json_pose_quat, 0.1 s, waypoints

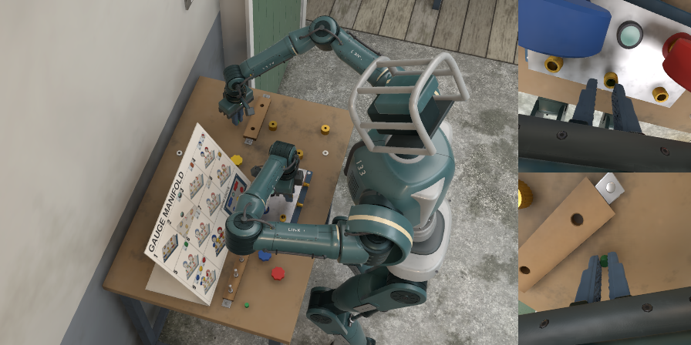R 560 -242 30, 0 1 -100, 46 89 1, 10. L 311 9 82, -12 -1 -99, 9 -100 0, 20. Base. Camera 80 984 1784, 17 -51 -85, -95 -30 -1
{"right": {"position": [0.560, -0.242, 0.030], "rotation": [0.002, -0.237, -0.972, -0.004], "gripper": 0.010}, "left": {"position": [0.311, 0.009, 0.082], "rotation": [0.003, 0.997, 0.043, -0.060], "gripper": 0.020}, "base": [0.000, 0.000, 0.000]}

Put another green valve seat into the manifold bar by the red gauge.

{"right": {"position": [0.526, -0.219, 0.075], "rotation": [0.002, -0.009, -1.000, -0.001], "gripper": 0.000}, "left": {"position": [0.317, 0.073, 0.090], "rotation": [0.003, 0.997, 0.043, -0.061], "gripper": 0.028}}
